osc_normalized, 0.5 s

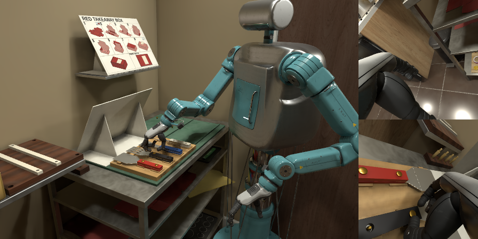R 528 -43 919, 1 0 -100, 100 -8 1, 11, tips 17 28 106, 18 65 108, 6 43 74. L 270 330 804, 0 0 -100, -100 0 0, 96, tips 15 12 123, 21 -106 124, 4 -106 125. Base. Camera 699 999 1432, -25 -91 -32, -96 26 0

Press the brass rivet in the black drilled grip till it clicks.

[0.002, -0.003, 0.005, -0.002, 0.014, -0.001, 0.98, 0.008, 0.021, 0.001, 0.006, -0.045, 0.001, 0.000, 0.000, 0.000, 0.000, 0.000, 0.000, 0.000, 0.000, 0.000, -1.00, 0.000, 0.000, 0.000, 0.000, 0.000, 0.000, 0.000, 0.000, 0.000, 0.000, 0.000, 0.000]
